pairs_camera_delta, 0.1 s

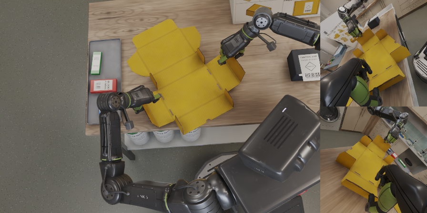R 281 -184 1334, 3 36 93, -90 43 -13, 24, tips 17 20 106, 16 75 108, 6 43 74, -10 40 66, -22 39 60. L -46 -2 1307, 16 28 95, -85 52 -1, 25, tips 17 -20 106, 16 -75 108, 6 -43 75, -10 -40 66, -21 -39 59. Base. Camera 2179, -10 -32 -94

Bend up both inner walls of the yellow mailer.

R: position x=-18 y=+7 z=-8 rotation rx=+0.0 ry=-0.1 rz=+0.0 grip=+1 thumb thumb_x=-1 thumb_y=-1 thumb_z=+0 index index_x=+0 index_y=+0 index_z=-1 middle middle_x=+0 middle_y=+0 middle_z=+0 ring ring_x=+0 ring_y=+0 ring_z=+0 little little_x=+0 little_y=+0 little_z=+0 | L: position x=+17 y=-12 z=-5 rotation rx=+0.0 ry=+0.1 rz=+0.0 thumb thumb_x=-1 thumb_y=+0 thumb_z=+0 index index_x=+0 index_y=+0 index_z=+1 middle middle_x=+0 middle_y=+0 middle_z=+0 ring ring_x=+0 ring_y=+0 ring_z=+1 little little_x=+0 little_y=+0 little_z=+0 | base forward=+0 left=+0 turn_left=+0.0
